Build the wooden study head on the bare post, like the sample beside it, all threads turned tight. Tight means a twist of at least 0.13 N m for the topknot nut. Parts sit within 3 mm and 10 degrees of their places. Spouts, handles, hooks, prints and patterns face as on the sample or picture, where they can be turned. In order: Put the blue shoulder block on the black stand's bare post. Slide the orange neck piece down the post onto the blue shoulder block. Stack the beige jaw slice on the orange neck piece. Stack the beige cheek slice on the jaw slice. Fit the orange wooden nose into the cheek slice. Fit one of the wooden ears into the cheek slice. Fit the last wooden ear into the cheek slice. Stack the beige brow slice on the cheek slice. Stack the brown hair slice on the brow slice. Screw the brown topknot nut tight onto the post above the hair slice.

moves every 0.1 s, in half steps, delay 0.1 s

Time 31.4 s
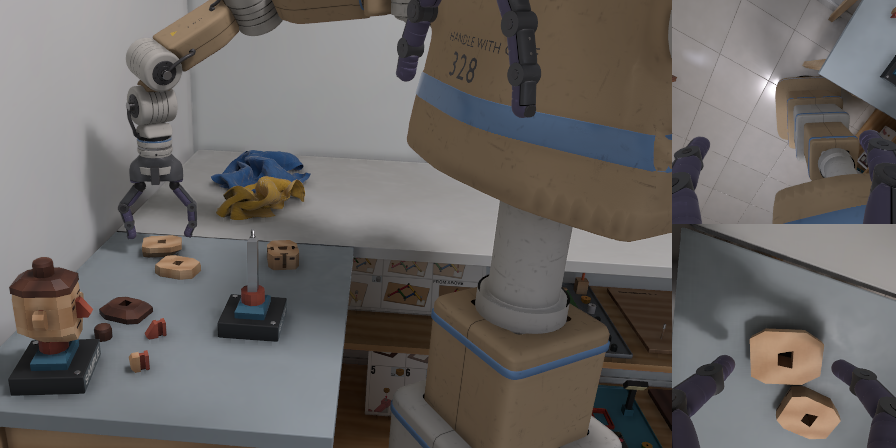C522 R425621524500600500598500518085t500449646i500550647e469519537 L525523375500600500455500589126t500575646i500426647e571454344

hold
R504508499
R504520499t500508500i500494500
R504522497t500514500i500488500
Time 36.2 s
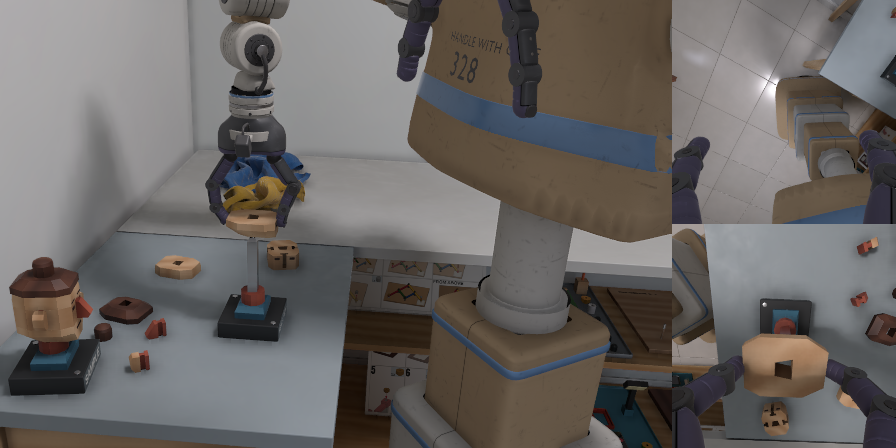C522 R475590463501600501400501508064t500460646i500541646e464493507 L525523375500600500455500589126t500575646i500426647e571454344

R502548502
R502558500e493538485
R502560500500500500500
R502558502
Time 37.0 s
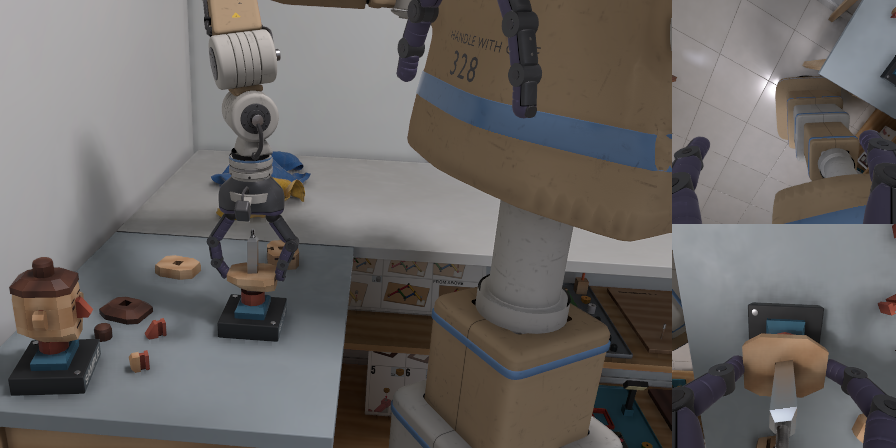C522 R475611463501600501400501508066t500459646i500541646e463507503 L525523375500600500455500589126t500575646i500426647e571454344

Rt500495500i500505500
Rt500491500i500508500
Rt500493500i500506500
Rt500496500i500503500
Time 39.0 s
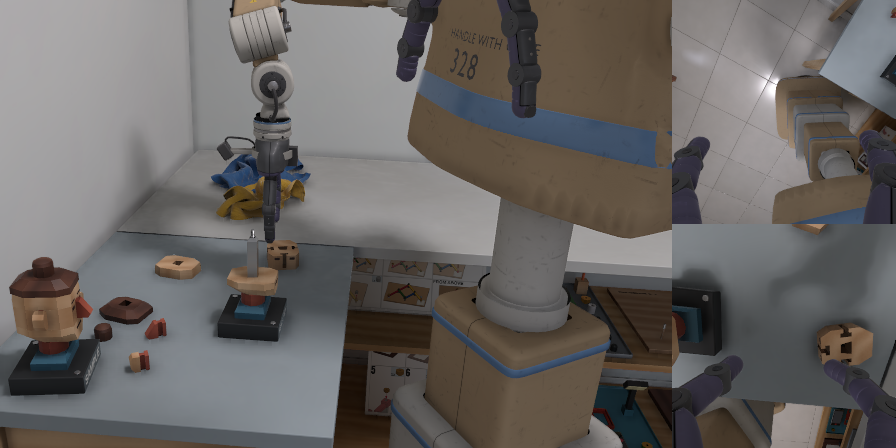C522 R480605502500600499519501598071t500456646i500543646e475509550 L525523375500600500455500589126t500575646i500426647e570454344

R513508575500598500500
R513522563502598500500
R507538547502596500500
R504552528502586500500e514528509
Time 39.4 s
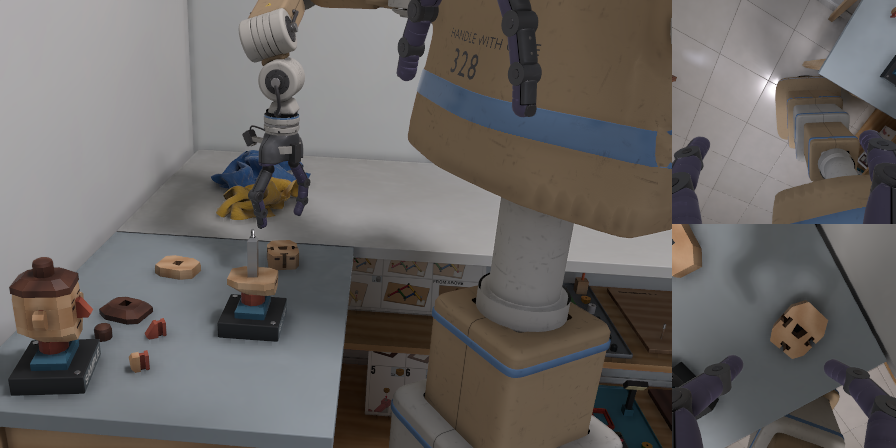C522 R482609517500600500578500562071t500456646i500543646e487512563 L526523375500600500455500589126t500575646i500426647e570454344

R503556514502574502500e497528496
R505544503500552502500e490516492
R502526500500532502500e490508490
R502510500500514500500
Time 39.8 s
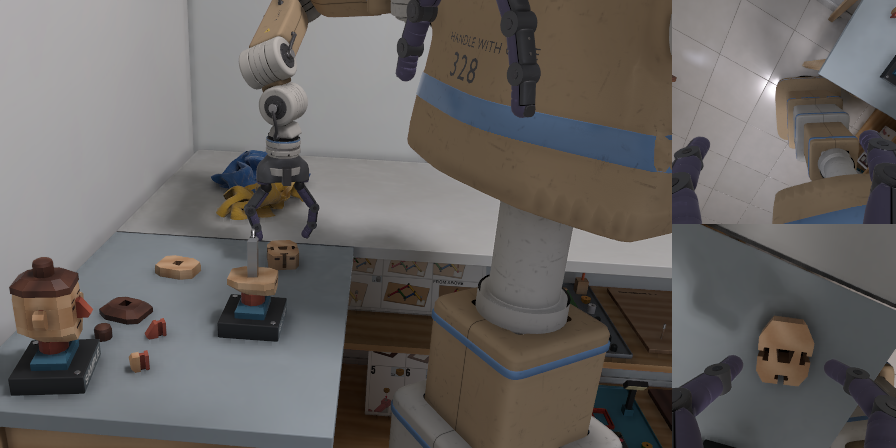C522 R482620520500600500598500520071t500456646i500543646e486516562 L525523375500600500455500589126t500575646i500426647e571454344

hold
hold
hold
hold
hold
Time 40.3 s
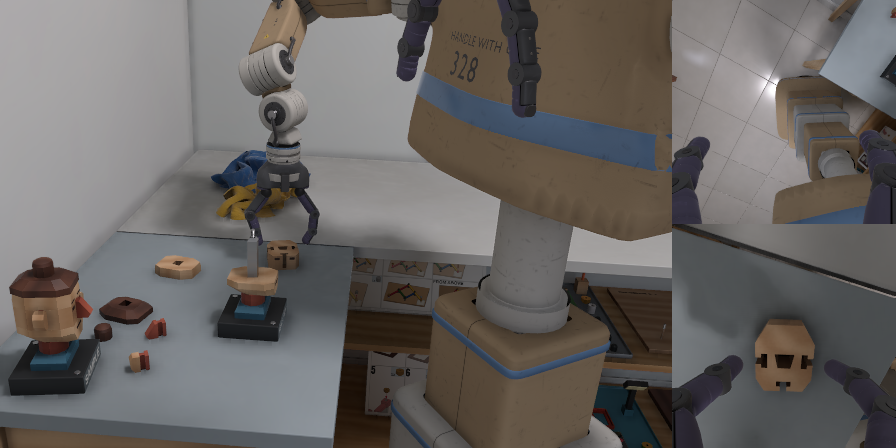C522 R482621520500600500599500516071t500456646i500543646e486517562 L525523375500600500455500589126t500575646i500426647e571454344

R503496495
hold
R502496498
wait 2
R502504500
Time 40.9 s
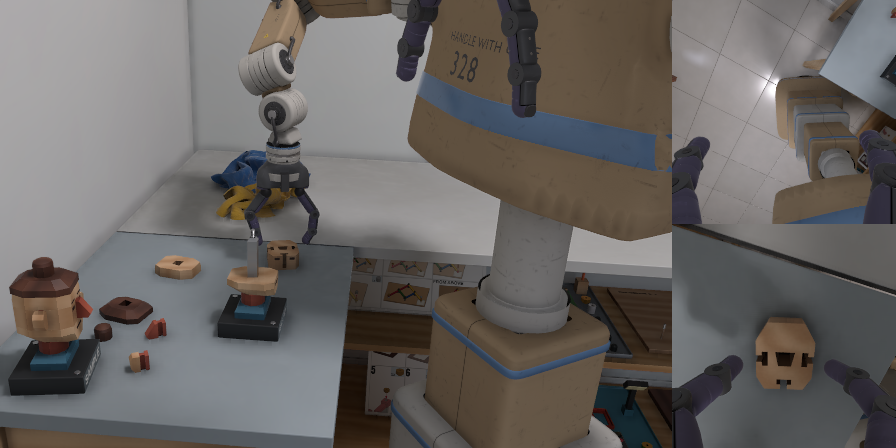C522 R482620519500600500599500516071t500456646i500543646e486517562 L525523375500600500455500589126t500575646i500426647e571454344

R504512499
R504522499
R504526499t500506500i500494500
R502520500t500512500i500488500
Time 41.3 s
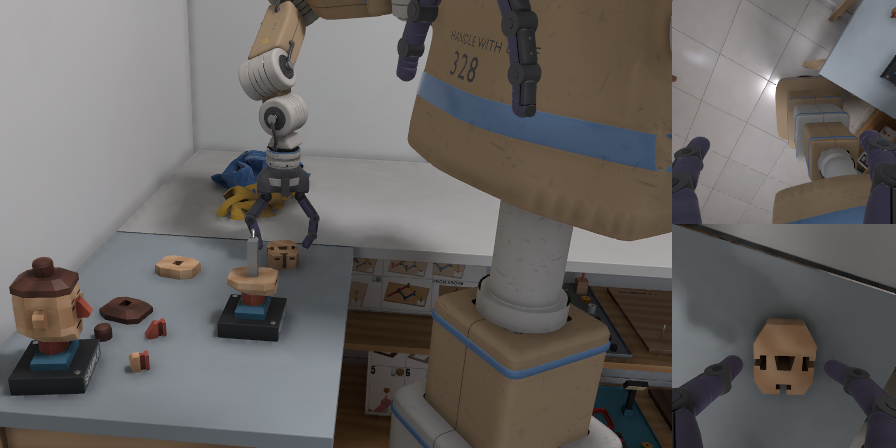C522 R482624519500600500599500516071t500456646i500543646e484519560 L525523375500600500455500589126t500575646i500426647e571454344

R502512500t500512500i500488500
Rt500512500i500488500
Rt500502500i500497500
Rt500507498i500488498
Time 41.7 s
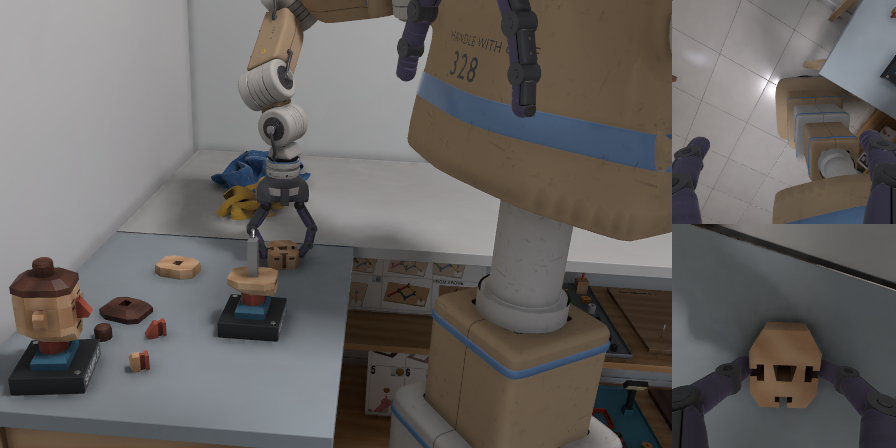C522 R482627519500600500599500516051t500467647i500534647e484519559 L525523375500600500455500589126t500575646i500426647e571454344

Rt500513496i500479494
R502496500t500516495i500475493
R502484500498496500500t500518496i500474493
R503468495498490500500
R502448479500474500500
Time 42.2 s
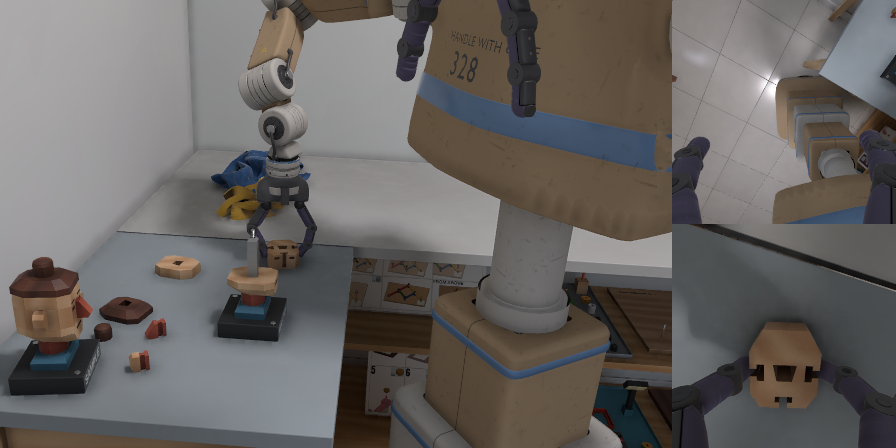C522 R482625519500600500598500518049t500468646i500533646e485518561 L525523375500600500455500589126t500575646i500426647e571454344

R498432458500456502500
R493418434500440502500
R489412416502430500500
R490410408502426500500
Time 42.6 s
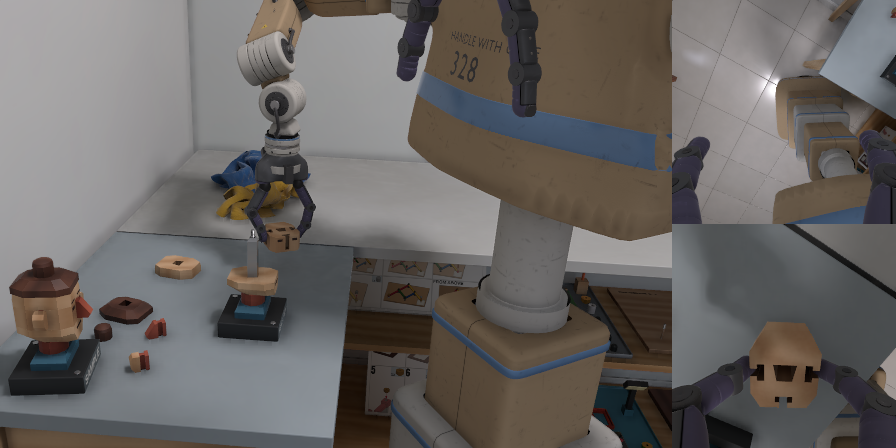C522 R481611509499600499587501550048t500468646i500533646e478514554 L525523375500600500455500589126t500575646i500426647e571454344

R492410408502426500500e439440408 Le498500502
R492410410500426500500e453416399
R492408408500426502500e466410399
R491420404500432500500e477426407
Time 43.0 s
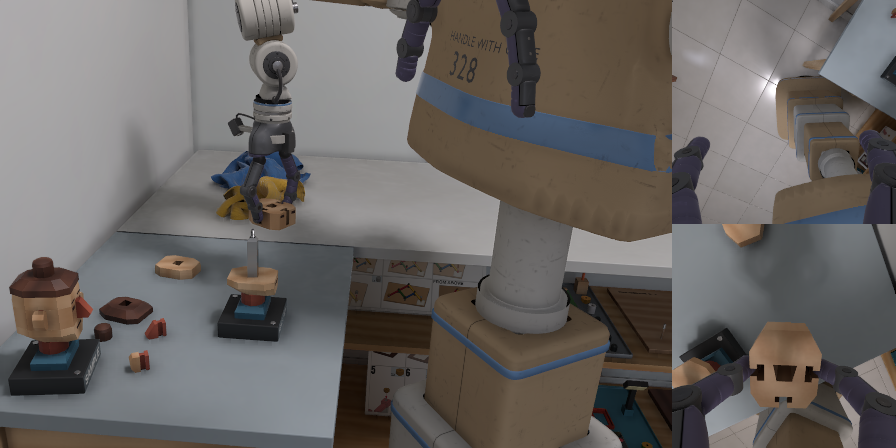C522 R478592490499600500549501587048t500468646i500533646e468498534 L525523375500600500455500589126t500575646i500426647e571454344

R491436402500440500500e487434405
R489468402500454500500e490456400
R493498412500472500500e490490408
R495514434e492508430
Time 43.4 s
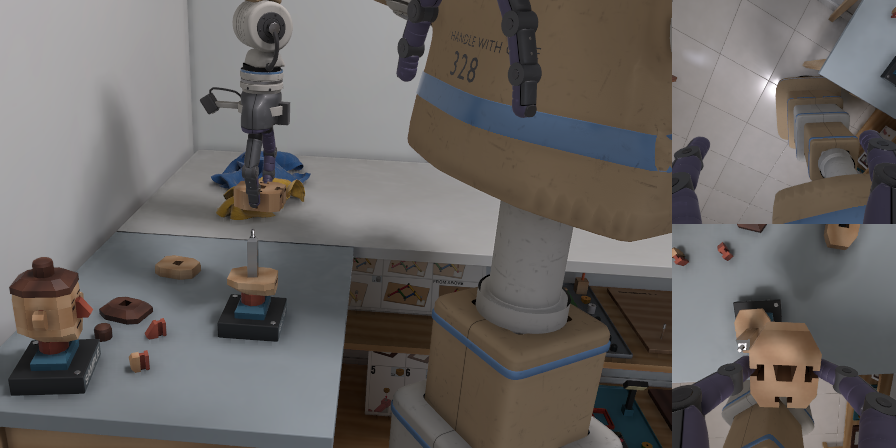C522 R476583470499600500512500599048t500468646i500533646e465489514 L525523375500600500455500589126t500575646i500426647e571454344

R498514460498496500500
R499508484
hold
R502498502
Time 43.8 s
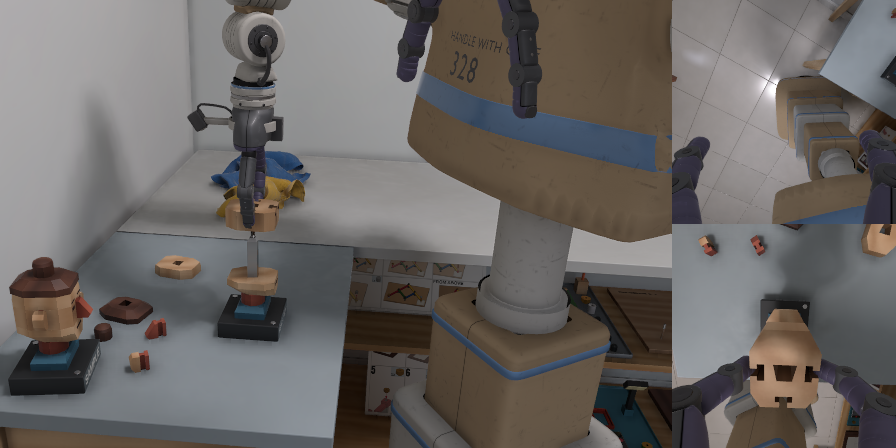C522 R475585462499600500508500600048t500468646i500533646e465491508 L525523375500600500455500589126t500575646i500426647e571454344

hold
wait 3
R502498502
hold
hold
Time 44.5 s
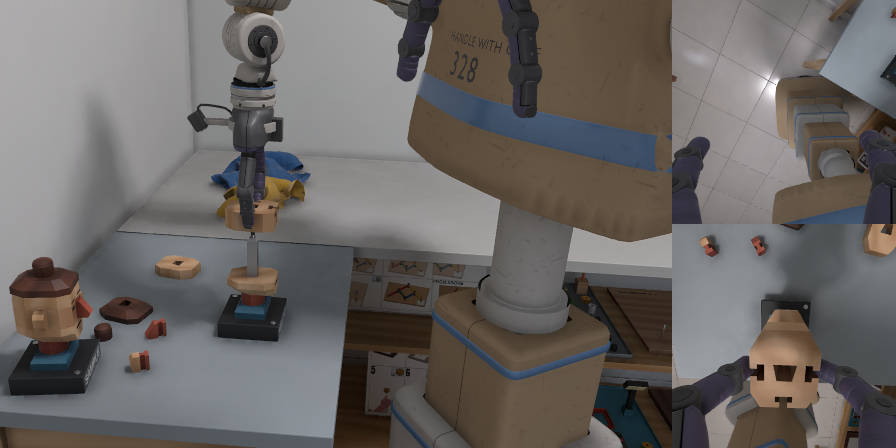C522 R475585463499600500508500600048t500468646i500533646e465491509 L525523375500600500455500589126t500575646i500426647e571454344

hold
R502508502
R502520502
R502528502
R502530500
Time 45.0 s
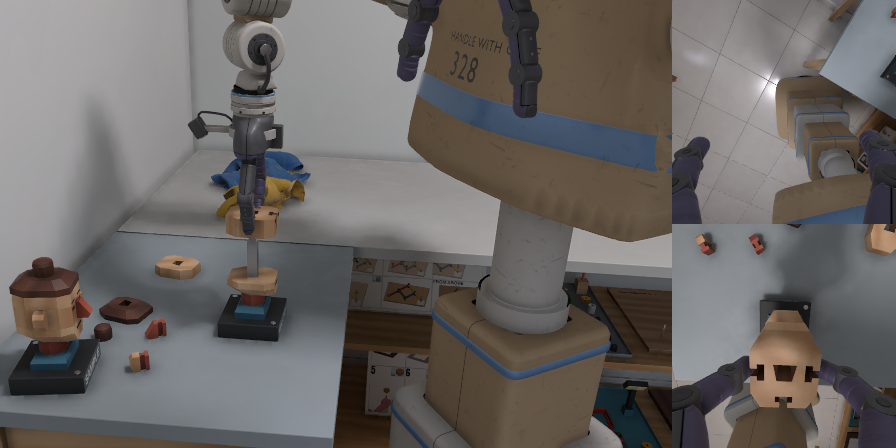C522 R475589463499600500508500600048t500468646i500533646e464494508 L525523375500600500455500589126t500575646i500426647e571454344

R502542500
R504552501
R502554502
R502552502t500513497i500481496
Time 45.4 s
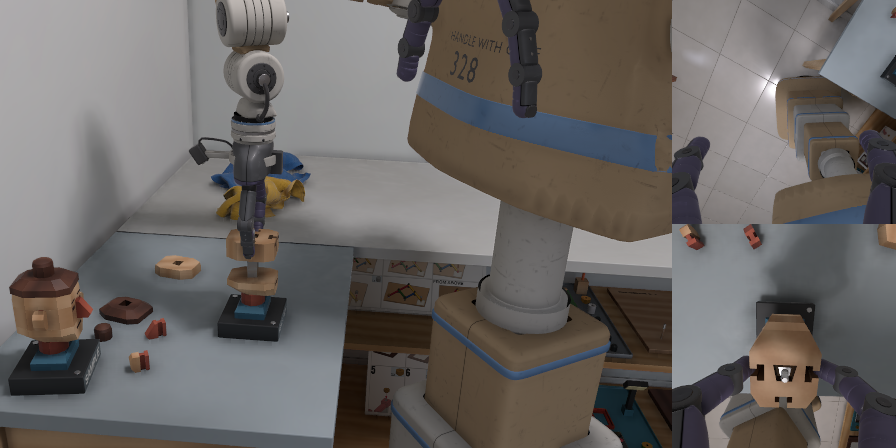C522 R475600463499600500508500600048t500468646i500533646e463501506 L525523375500600500455500589126t500575646i500426647e571454344

R502536502t500504499i500493499
R502520500t500499500i500501500
Rt500497500i500503500
Rt500495500i500505500
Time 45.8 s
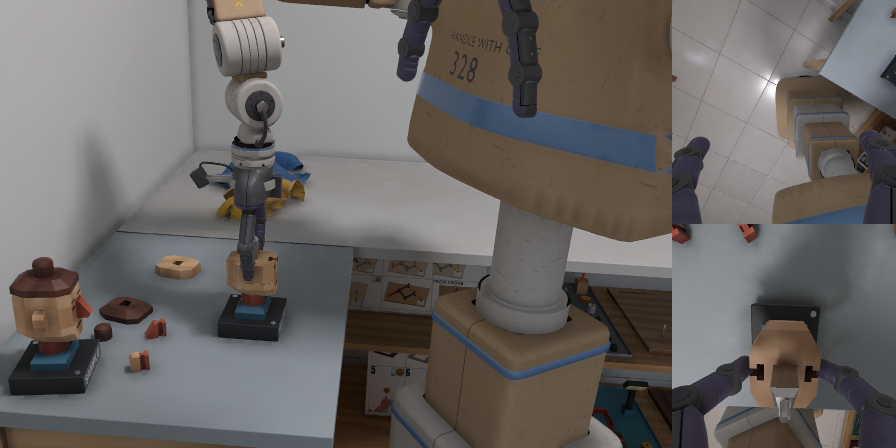C522 R475606463499600500508500600053t500466646i500535646e462506505 L525523375500600500455500589126t500575646i500426647e571454344

R504498501t500491500i500508500
hold
Rt500496500i500504500
R498494500500502500500
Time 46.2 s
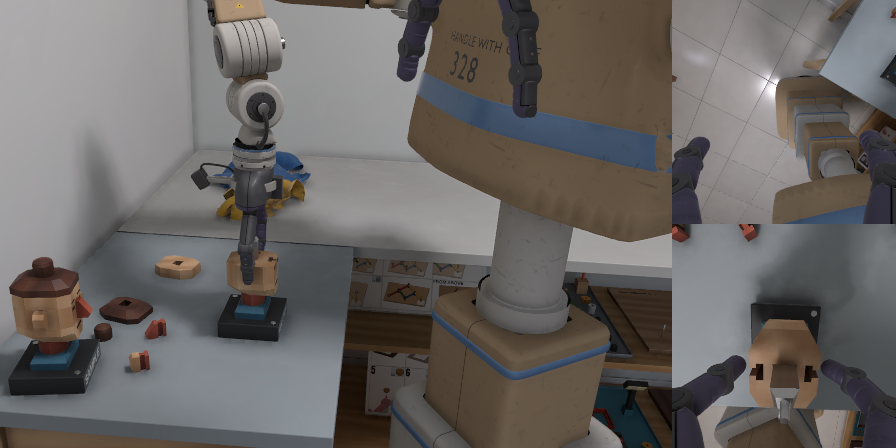C522 R475606463499600500508500600068t500458646i500542646e462506505 L525523375500600500455500589126t500575646i500426647e571454344

R490486502
R480474502500508500500
R466462503500526500500
R456450505500548500500
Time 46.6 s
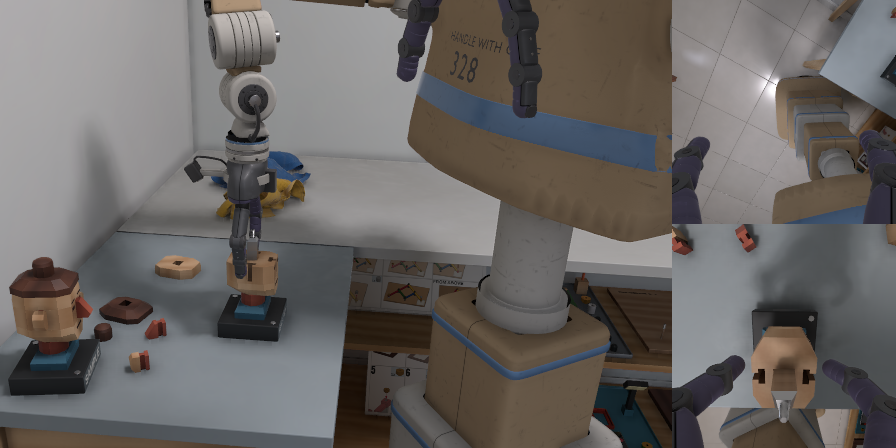C522 R470602463499600500517500599068t500458646i500542646e463503507 L525523375500600500455500589126t500575646i500426647e571454344

R446440507500570502500e505462517
R438436506500586502500
R437438502502594502500
R438448498502598502500e504476489
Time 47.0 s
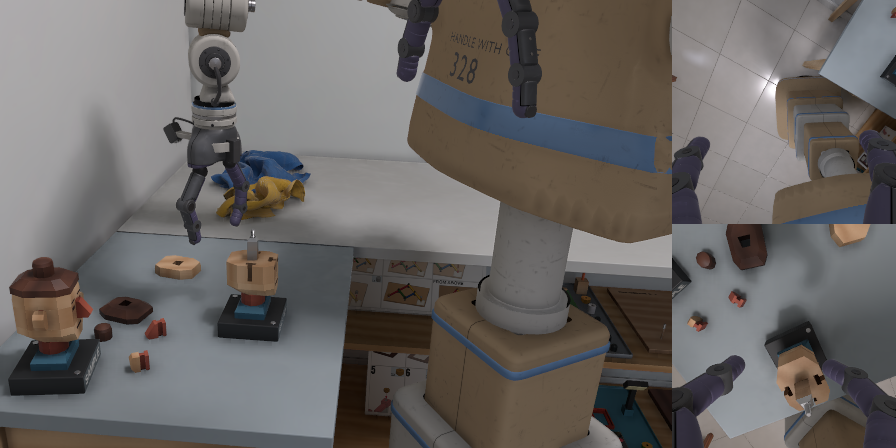C522 R458589464499600501568500573067t500458646i500542646e464496511 L525523375500600500455500589126t500575646i500426647e571454344

R444470493504596501500e503482473
R450496485504596501500t500508500i500492500e500502457
R458526476502596502500t500512500i500488500e496528450
R463548469502596502500t500512500i500488500
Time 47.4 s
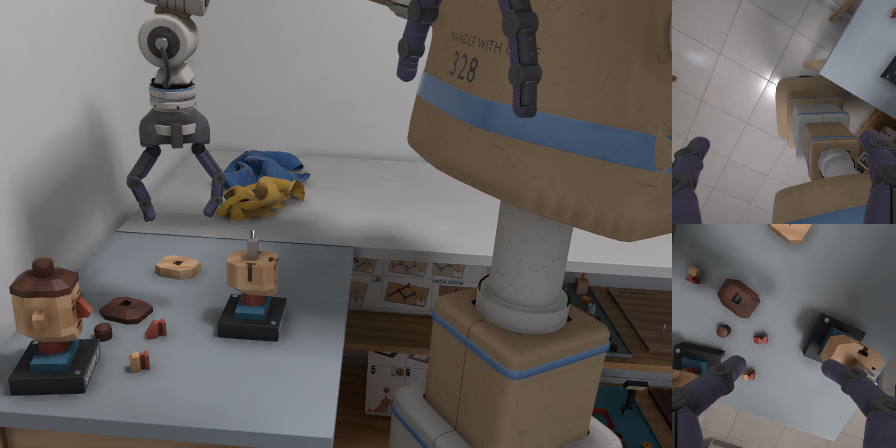C522 R447588461500600504599499512056t500464646i500536646e464496504 L525523375500600500455500589126t500575646i500426647e571454344

R469568465502596502500t500512500i500488500
R473580465502596502500t500501500i500498500
R478588470502596502500t500506498i500491498
R485590476502592500500t500505500i500495500
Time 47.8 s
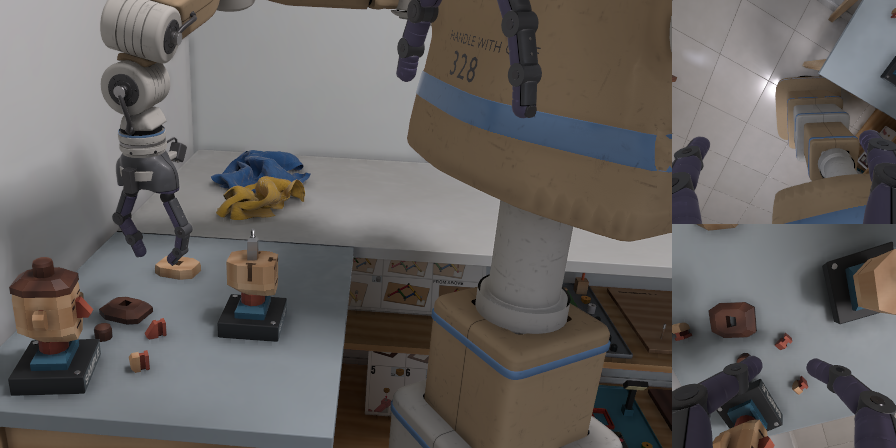C522 R440605454504600505583500444039t500472646i500528646e464511491 L525523375500600500455500589126t500575646i500426647e571454344

R493584487500580500500t500504500i500496500
R497572495500566502500t500503501i500498501
R500550500500546502500t500505499i500492498
R502528502500526502500t500501500i500499500
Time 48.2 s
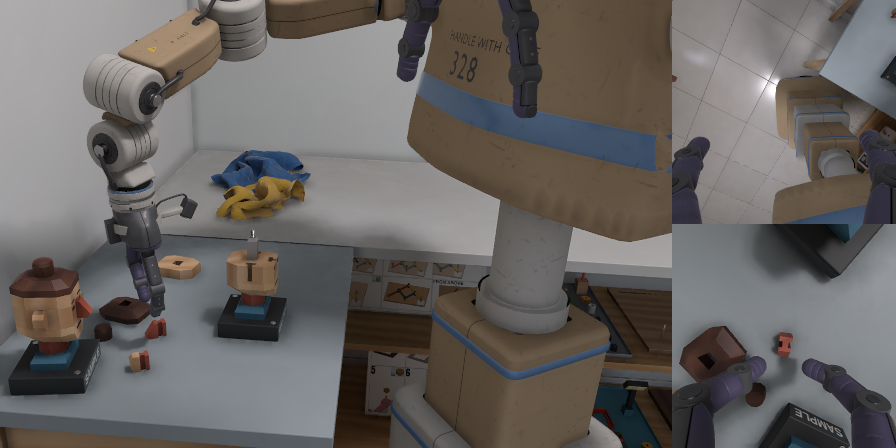C522 R439620452507600504548500412028t500478646i500522646e468524483 L525523375500600500455500589126t500575646i500426647e571454344

R502510502
R502502502500502500500
hold
R504496501
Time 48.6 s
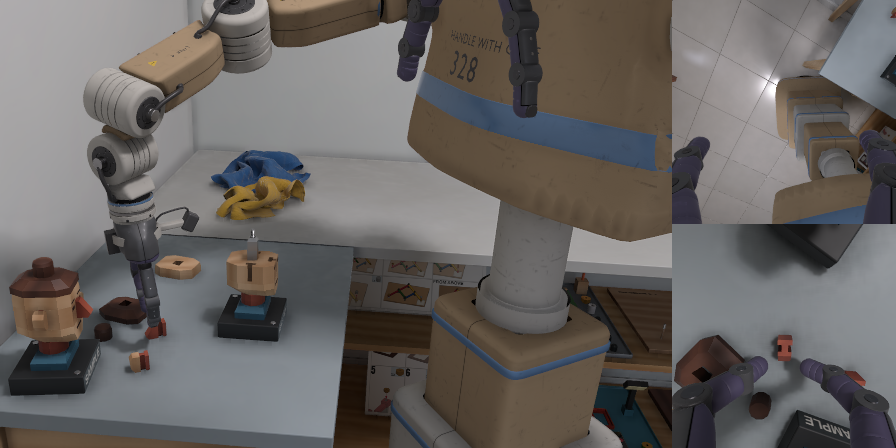C522 R439622452507600503544500410028t500478646i500522646e469526482 L525523375500600500455500589126t500575646i500426647e571454344

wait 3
R505496503
R507496505
hold
R505496503
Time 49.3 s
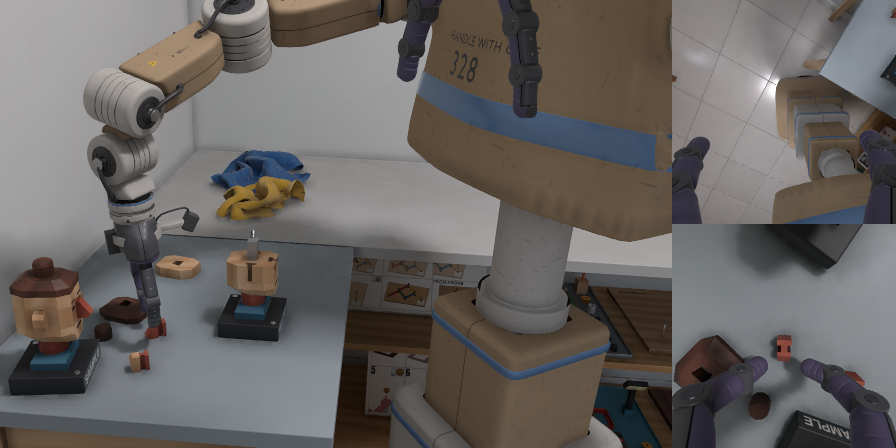C522 R439622452507600503544500410028t500478646i500522646e469526483 L525523375500600500455500589126t500575646i500426647e571454344

hold
hold
R504502501
R504510501
R504518501
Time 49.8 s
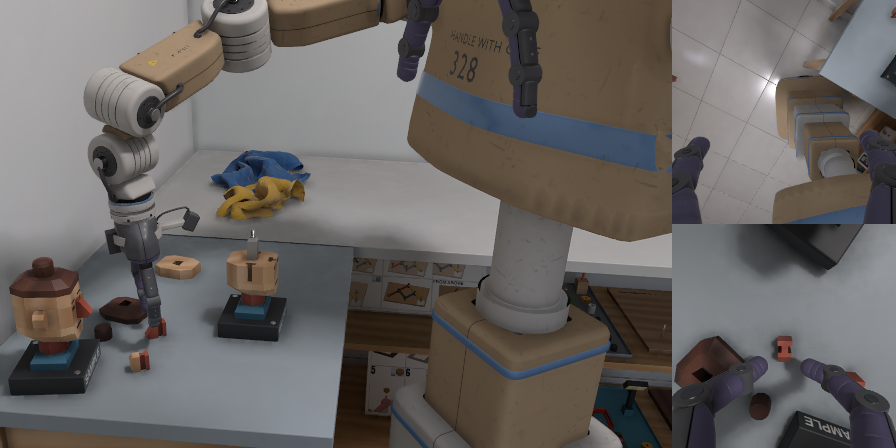C522 R439622452507600503544500410028t500478646i500522646e469527482 L525523375500600500455500589126t500575646i500426647e571454344

R504526501498500502500t500502500i500499500
R504524501498500502500t500504500i500496500
R503516504
Rt500504500i500496500
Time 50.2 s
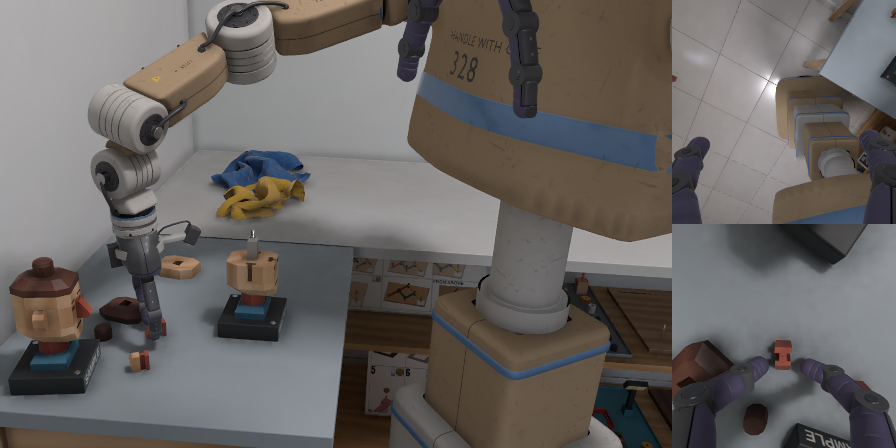C522 R439628452506600503544500410024t500480646i500520646e472531479 L525523375500600500455500589126t500575646i500426647e571454344

R504498501t500504500i500496500
Rt500504500i500496500
Rt500504500i500496500
Rt500504500i500496500
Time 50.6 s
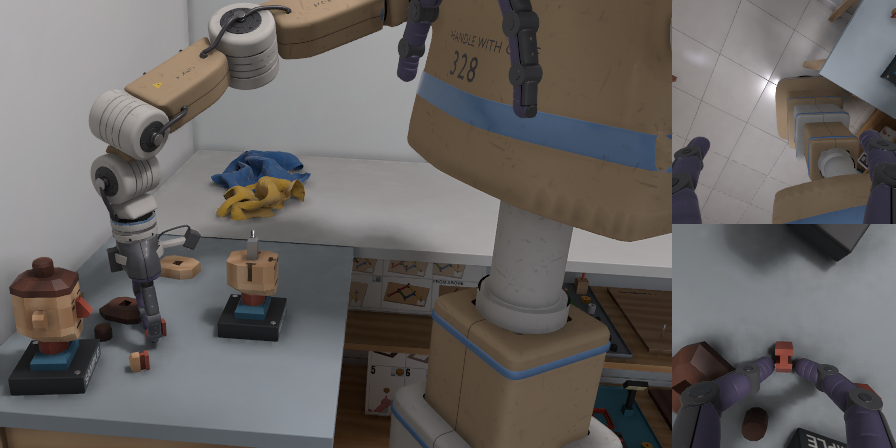C522 R439628452506600503544500410015t500485646i500516646e472531479 L525523375500600500455500589126t500575646i500426647e571454344

Rt500504500i500496500
Rt500499500i500499500
Rt500503499i500495498
Rt500507497i500489495
Rt500511495i500485493
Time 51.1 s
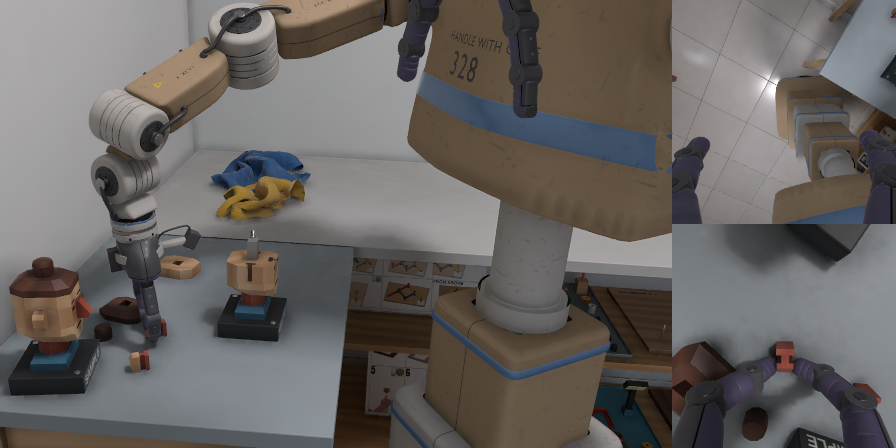C522 R439628452506600503544500410010t500487646i500514646e472531479 L525523375500600500455500589126t500575646i500426647e571454344

hold
Rt500510496
hold
Ri500485494
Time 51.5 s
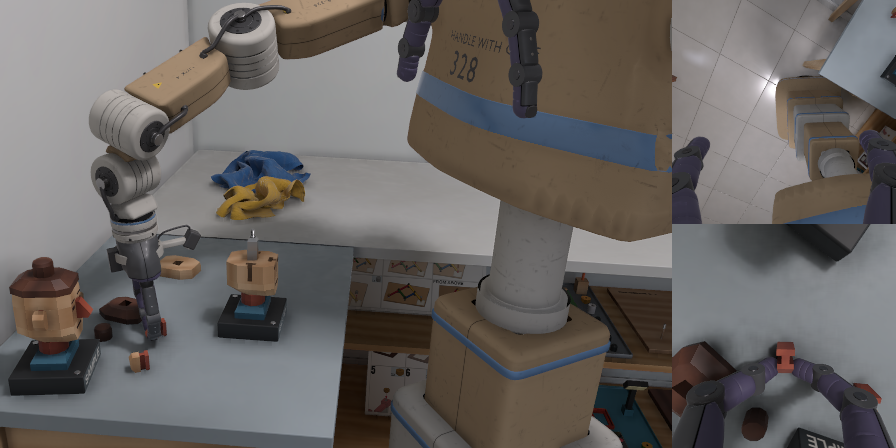C522 R439628452506600503544500410008t500488645i500513646e472531479 L525523375500600500455500589126t500575646i500426647e571454344

R505486503500498500500
R505474503500492500500
R507452503500476500500
R509430504500456500500
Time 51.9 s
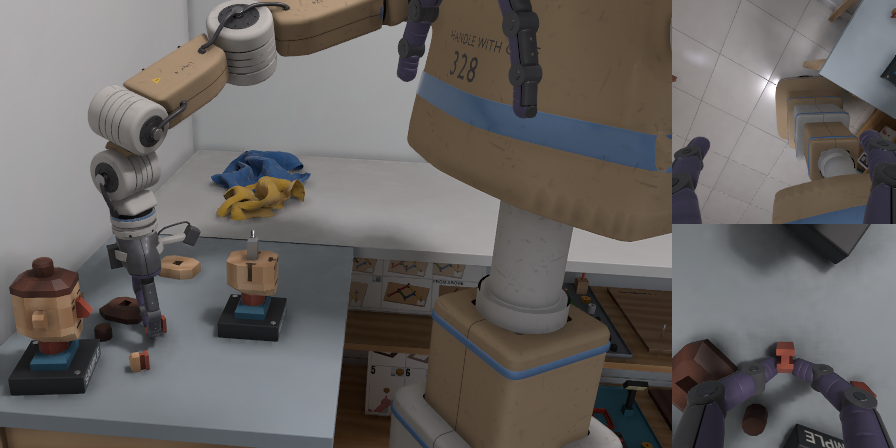C522 R439625452506600503548500412008t500488645i500513646e469527482 L525523375500600500455500589126t500575646i500426647e571454344

R520408506500432500500
R536394509502414500500e477410539
R560392515502406500500e485404546
R581400518502404498500e494404540
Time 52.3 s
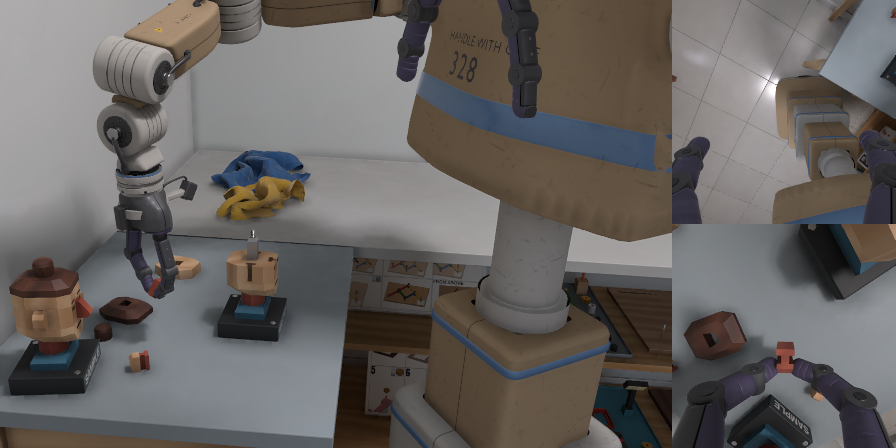C522 R443606453502600506585501448008t500488645i500513646e464509493 L525523375500600500455500589126t500575646i500426647e571454344

R596412522502406498500e501412536
R604420522504406497500e507422525
R609424523504406499500e513426516
R604426522502408500500e522420508
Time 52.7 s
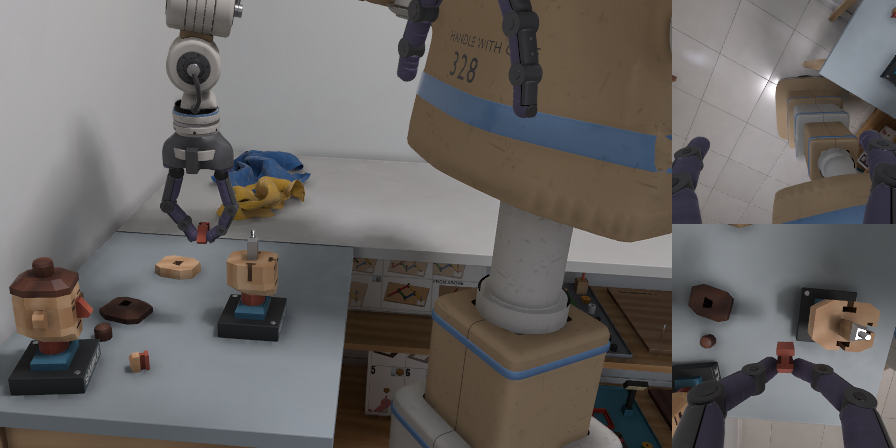C522 R463588457498600507599501513008t500488645i500513646e465491499 L526523375500600500455500589126t500575646i500426647e571454344

R598444523504406497500e522434500
R585470520504410497500
R566510513504408497500
R544550507502410498500
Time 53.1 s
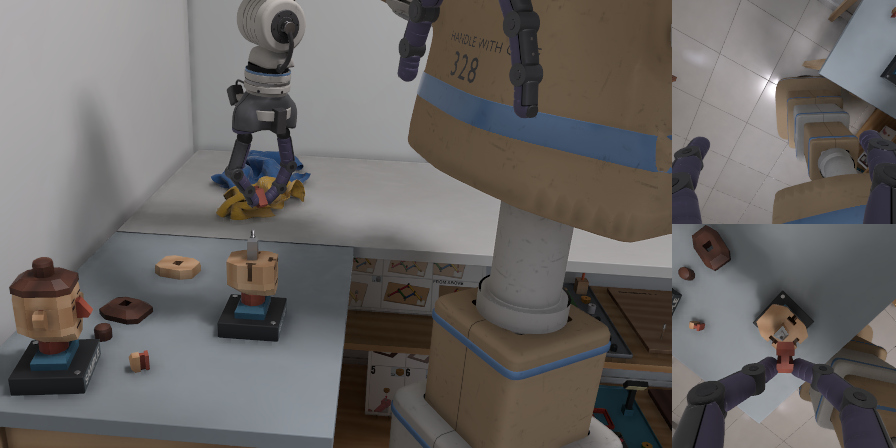C522 R482579461493600505569502572008t500488645i500513646e468483499 L526523375500600500455500589126t500575646i500426647e571454344

R525574505502420498500
R513584504500432500500
R507570503500450500500
R502546502498468500500
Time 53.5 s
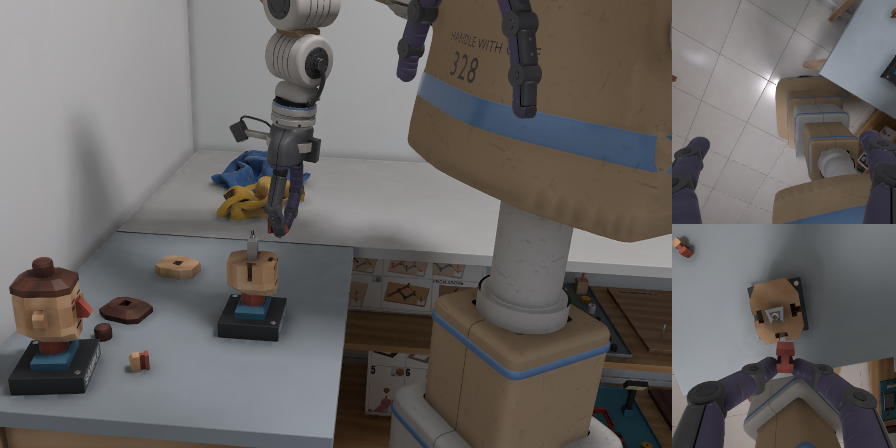C522 R486595462492600502522500598008t500488645i500513646e465495494 L525523375500600500455500589126t500575646i500426647e571454344

R502522502498482502500
hold
R502498502500500500500
hold
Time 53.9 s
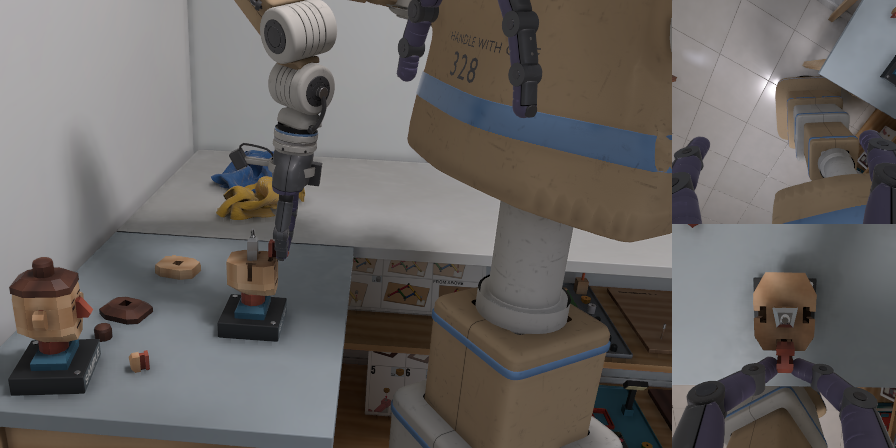C522 R486599462491600501511500599008t500488645i500513646e465498494 L526523375500600500455500589126t500575646i500426647e571454344

hold
R502502500
R504506499
R504508499500498500500
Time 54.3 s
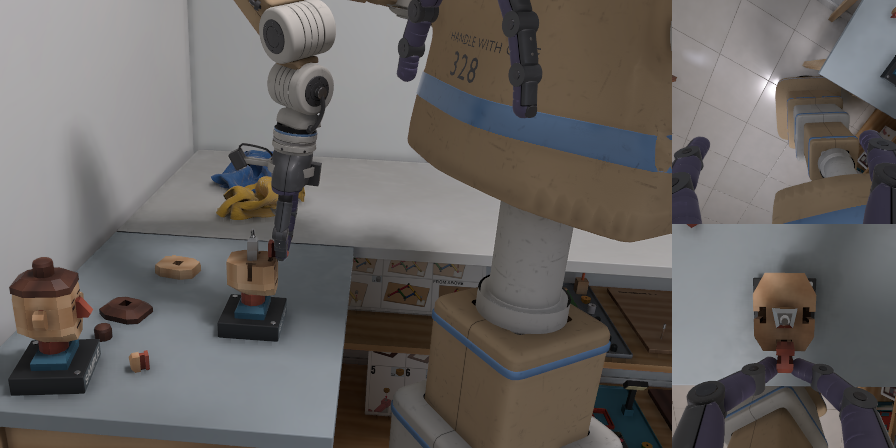C522 R486600462491600501511500599008t500488645i500513646e465499494 L525523375500600500455500589126t500575646i500426647e571454344

R502508502
R500506502
hold
hold
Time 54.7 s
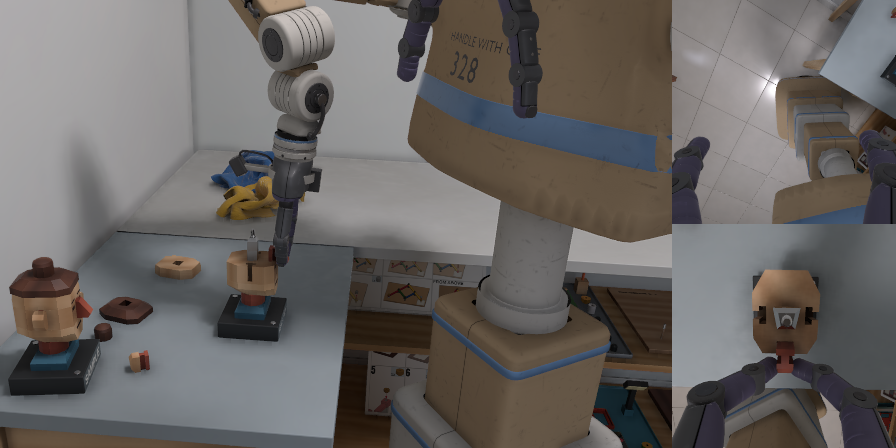C522 R486602462491600501510500599008t500488645i500513646e464500494 L525523375500600500455500589126t500575646i500426647e571454344

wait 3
R500498500
hold
hold
R502504502i500486495
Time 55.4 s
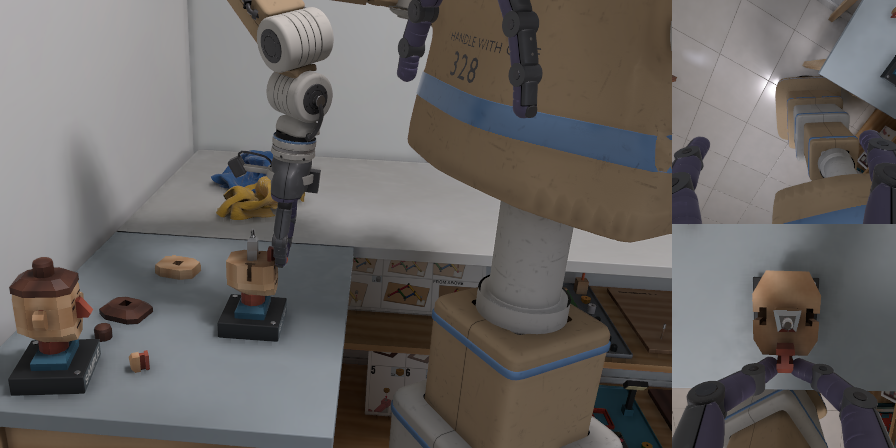C522 R486602462491600501510500599008t500488645i500513646e464500494 L525523375500600500455500589126t500575646i500426647e571454344

R502512502
R502516502
R502516500t500507497i500489496
R502512500t500503499i500496499
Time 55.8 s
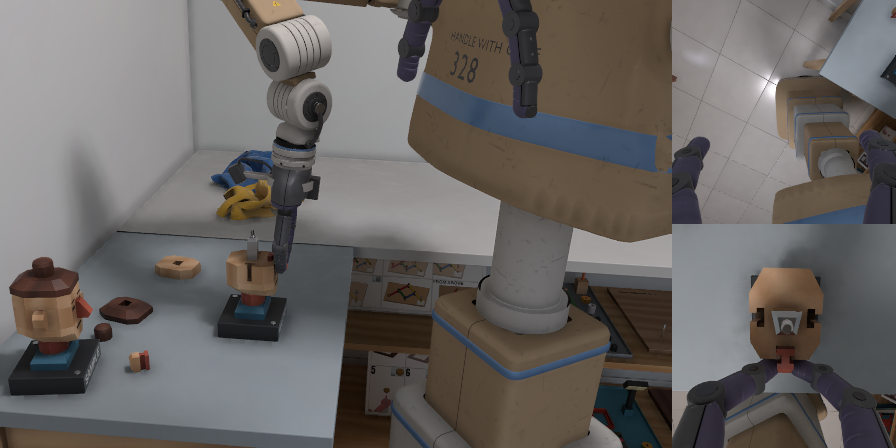C522 R486605462491600501510500599008t500488645i500513646e464503493 L525523375500600500455500589126t500575646i500426647e571454344

R502510502t500499500i500501500
Rt500497500i500503500
Rt500495500i500505500
hold
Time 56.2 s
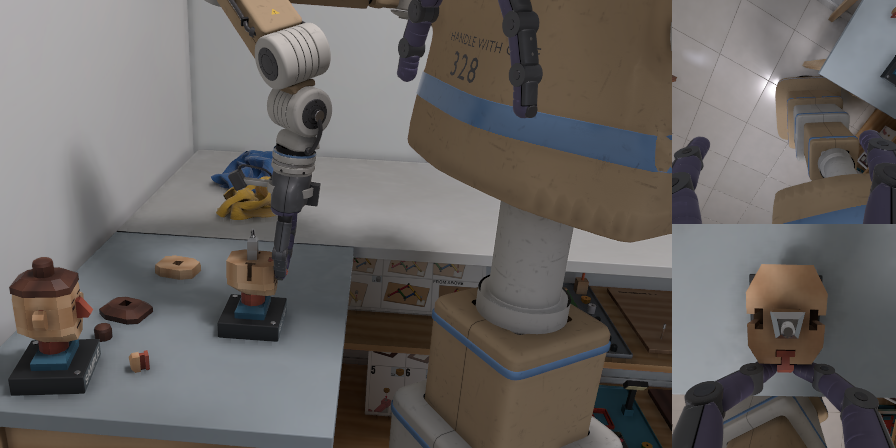C522 R486607462491600501510500599014t500485646i500515646e464505493 L526523375500600500455500589126t500575646i500426647e571454344

Rt500497500i500502500
Rt500498500i500501500
R510490500t500498500i500501500
R520480498500502500500
R530466496500518500500
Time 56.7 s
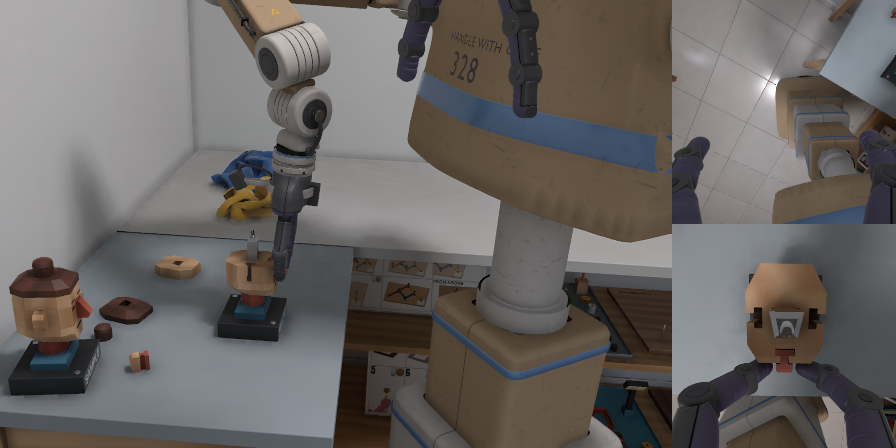C522 R487606462491600501510500599020t500481646i500518647e464504492 L525523375500600500455500589126t500575646i500426647e571454344

R533460493500536500500t500496500i500504500
R518462488500556500500
R490468480500568500500i500503500
R459472469500582500500
